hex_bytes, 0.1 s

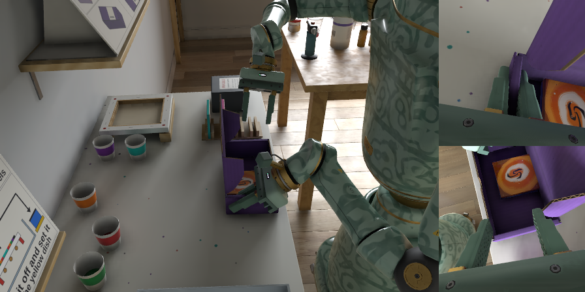R 75 528 818, -15 77 -61, -99 -14 8, 50. L 11 624 610, -81 59 0, -1 0 100, 9. Base. Camera 1456, -2 60 80, 100 4 0

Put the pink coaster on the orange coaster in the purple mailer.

7498B776A85083E8098A9800800800800800800EF2800800800
